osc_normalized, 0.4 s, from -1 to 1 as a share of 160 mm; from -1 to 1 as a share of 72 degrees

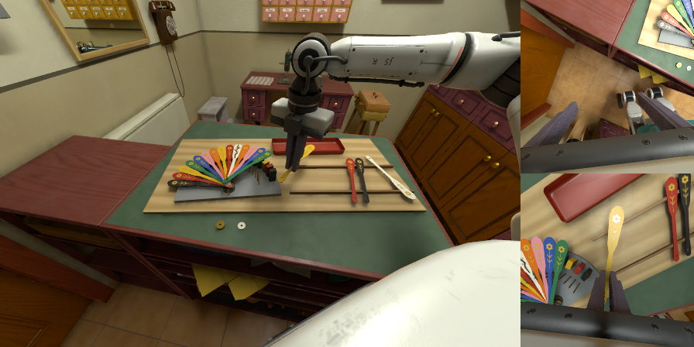R 451 -266 100, 1 0 -100, -87 -49 -1, 8. L 382 308 290, 0 0 -100, 0 -100 0, 128. Base. Head -24 44. Camera 145 -33 430, 66 -29 -69, -41 -91 0

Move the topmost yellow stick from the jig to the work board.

[-0.254, -0.493, -0.112, 0.003, 0.001, 0.162, 0.99, 0.000, 0.000, 0.000, 0.000, 0.000, 0.000, -1.00, 0.000, 0.000, 0.000, 0.000, 0.000]
